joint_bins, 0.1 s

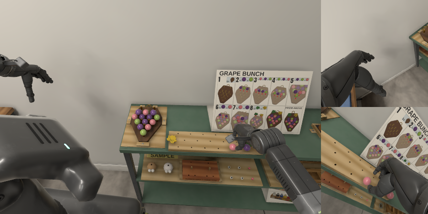R joints 129 95 -122 111 76 -51 17, 446 -461 73, 9 0 -100, 99 6 9, 23, tips 15 20 124, 15 73 125, 7 43 74, -10 40 66, -21 39 59. L joints -10 122 37 106 104 -66 36, 465 331 291, 0 0 -100, -100 0 0, 96, tips 15 12 123, 21 -106 124, 4 -106 125, -13 -107 122, -28 -104 102. Torso joints 237. Base. Camera -26 -205 714, 71 10 -70, 11 -99 -2

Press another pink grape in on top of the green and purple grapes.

128 128 128 128 128 128 128 61 128 128 128 128 128 128 128 128 128 128 128 128 128 128 128 128 128 128 128 128 128 128 255 128 128 128 128 128 128 128 128 128 128 128 128 128 128 128 128 128 128 128
